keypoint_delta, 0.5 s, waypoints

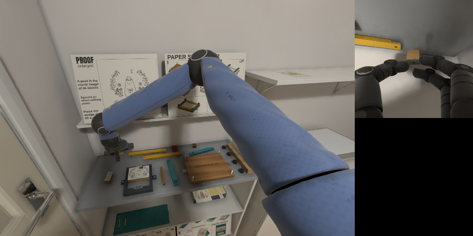R -342 571 662, -20 76 62, -95 0 -30, 12, tips 0 -21 159, 15 20 160, -15 8 159. Base. Head -16 28. Camera 640, 0 47 88, 100 0 0

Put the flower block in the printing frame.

R580482408514503497536503510t500505498i500494498m500499499 B500500500
